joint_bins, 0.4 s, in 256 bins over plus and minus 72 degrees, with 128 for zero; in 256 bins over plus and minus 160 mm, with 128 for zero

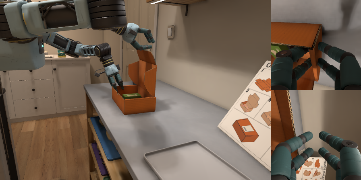R joints 99 39 -91 121 33 -85 88, 572 -96 306, 91 -3 -42, 42 -2 91, 10, tips 18 -13 131, 19 13 131, -19 13 131, -19 -13 131. L joints 58 37 -74 113 52 -76 -22, 473 48 59, 32 -24 -92, 11 97 -21, 3, tips 19 9 129, 19 -10 130, -19 -10 131, -19 9 130. Torso joints 694. Base. Camera 175 -873 335, 38 88 -28, 92 -39 3

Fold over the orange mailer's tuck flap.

121 129 118 141 101 119 141 27 128 128 128 128 129 128 128 129 128 128 126 128 128 128 128 128 128 128 128 0 128 128 128 128 128 128 128 128 128 128 128 128 128 128 128 128
